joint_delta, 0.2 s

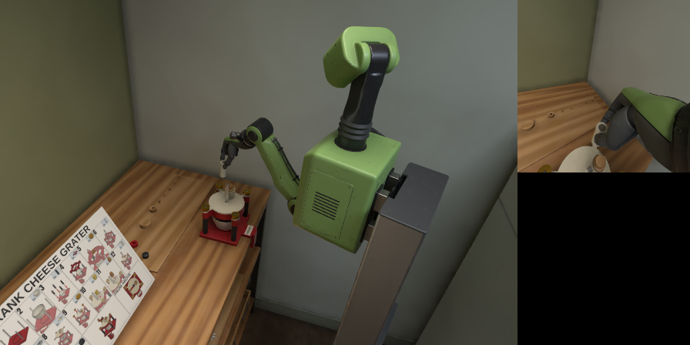R joints 19 9 126 -104 41, 529 -197 1127, 21 26 -94, 82 -57 3, 8, tips 15 30 124, 15 61 126, 7 44 63, -10 42 56. Torso joints 853. Base. Camera -137 707 1849, 41 -72 -56, -83 -54 9

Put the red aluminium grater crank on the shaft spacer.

R498483567441482492t502512497i502487496m500500500r500500500 B500500500
